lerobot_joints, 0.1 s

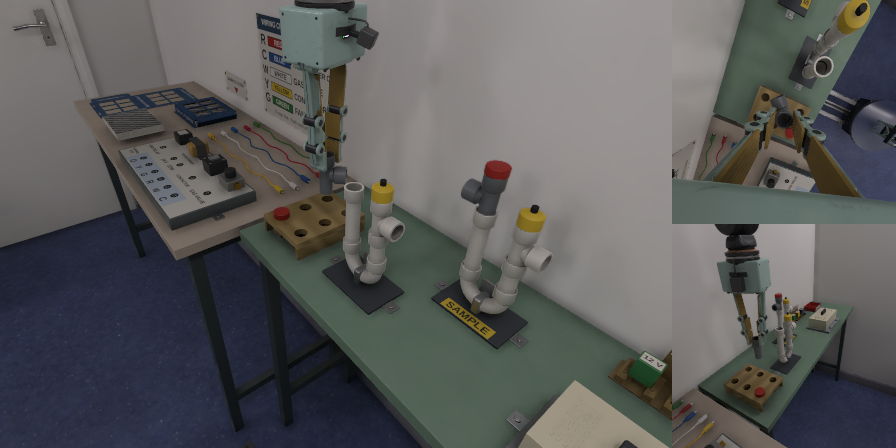R joints -3 48 88 0 44 76, 905 49 205, 1 1 -100, -96 -28 -1, 32. Torso joints 225. Camera 512 -493 517, 50 65 -58, 79 -61 1
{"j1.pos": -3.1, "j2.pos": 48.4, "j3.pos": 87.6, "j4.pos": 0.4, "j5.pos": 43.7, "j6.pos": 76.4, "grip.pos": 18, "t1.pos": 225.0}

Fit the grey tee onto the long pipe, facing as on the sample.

{"j1.pos": -2.8, "j2.pos": 47.3, "j3.pos": 87.2, "j4.pos": 0.5, "j5.pos": 45.2, "j6.pos": 60.0, "grip.pos": 11, "t1.pos": 225.0}
